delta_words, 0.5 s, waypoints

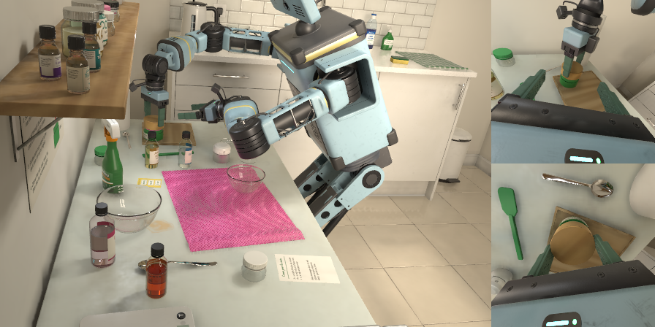R -278 633 1643, 0 100 0, -70 0 71, 74. L -148 569 1592, -91 26 32, 33 -2 94, 100. Base. Camera 714, 5 43 90, 99 -10 0

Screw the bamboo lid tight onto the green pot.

R down 12 tipaway 0 close 10 L right 0 B500500500
